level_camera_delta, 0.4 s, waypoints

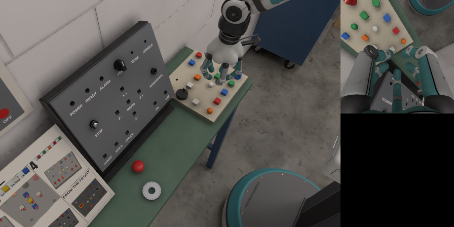R 176 655 599, -3 100 1, -59 -1 -81, 37, tips 0 -27 147, 26 -8 146, 16 22 146, -16 22 146, -26 -9 147. Base. Camera 831, 3 83 56, 100 -4 0

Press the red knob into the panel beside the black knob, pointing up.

R555568625500500497501t500500500i500500500m500499500r500500500l499500500 B500500500
